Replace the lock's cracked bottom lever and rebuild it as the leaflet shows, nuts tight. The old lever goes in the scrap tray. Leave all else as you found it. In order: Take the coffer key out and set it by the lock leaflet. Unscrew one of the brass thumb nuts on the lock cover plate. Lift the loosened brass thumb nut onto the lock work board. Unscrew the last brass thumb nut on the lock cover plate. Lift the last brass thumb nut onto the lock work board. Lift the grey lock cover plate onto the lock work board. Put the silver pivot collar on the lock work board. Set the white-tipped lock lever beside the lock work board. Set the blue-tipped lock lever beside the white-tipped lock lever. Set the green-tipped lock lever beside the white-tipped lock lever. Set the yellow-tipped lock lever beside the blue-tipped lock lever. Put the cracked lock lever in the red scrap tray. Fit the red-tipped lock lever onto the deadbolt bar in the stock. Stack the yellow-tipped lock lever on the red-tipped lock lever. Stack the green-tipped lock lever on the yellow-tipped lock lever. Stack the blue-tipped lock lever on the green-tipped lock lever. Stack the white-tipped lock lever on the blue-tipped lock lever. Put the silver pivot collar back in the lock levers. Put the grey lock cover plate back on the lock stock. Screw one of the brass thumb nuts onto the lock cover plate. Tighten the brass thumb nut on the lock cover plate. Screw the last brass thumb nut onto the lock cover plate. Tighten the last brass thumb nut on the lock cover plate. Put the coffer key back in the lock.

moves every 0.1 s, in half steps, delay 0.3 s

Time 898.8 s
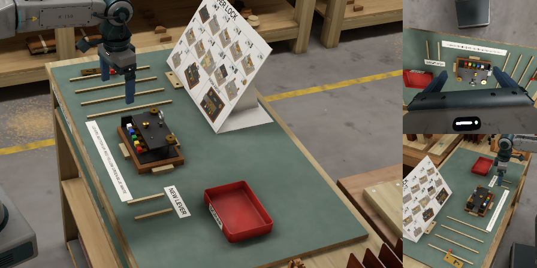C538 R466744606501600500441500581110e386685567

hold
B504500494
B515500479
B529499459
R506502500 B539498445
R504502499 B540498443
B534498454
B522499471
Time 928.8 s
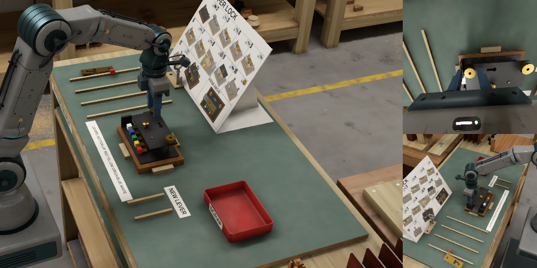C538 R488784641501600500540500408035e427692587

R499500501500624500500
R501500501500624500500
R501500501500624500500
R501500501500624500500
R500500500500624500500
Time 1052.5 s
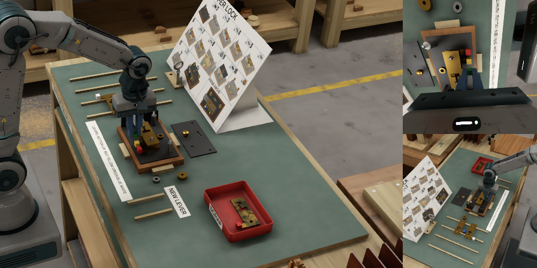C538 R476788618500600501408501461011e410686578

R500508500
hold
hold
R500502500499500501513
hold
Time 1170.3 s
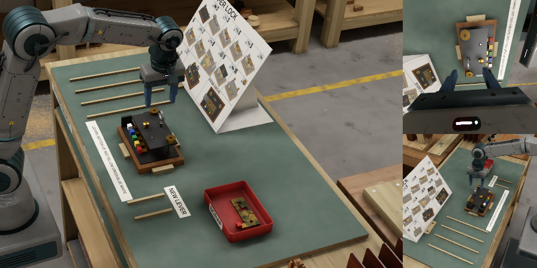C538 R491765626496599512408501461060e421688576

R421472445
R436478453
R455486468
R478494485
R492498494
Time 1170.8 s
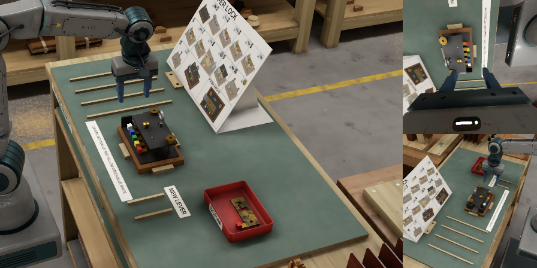C538 R473754614496599513408501461060e398684573

hold
hold
hold
hold
hold
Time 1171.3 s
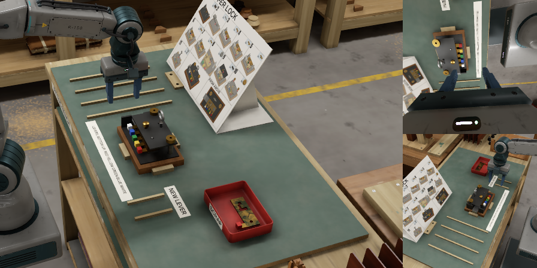C538 R469753611496599512408501461060e390685572

hold
hold
hold
hold
hold
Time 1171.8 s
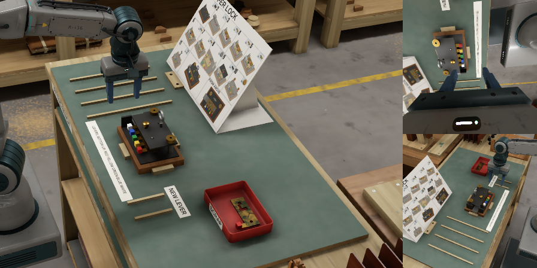C538 R469753611496599512408501461060e390685572

done
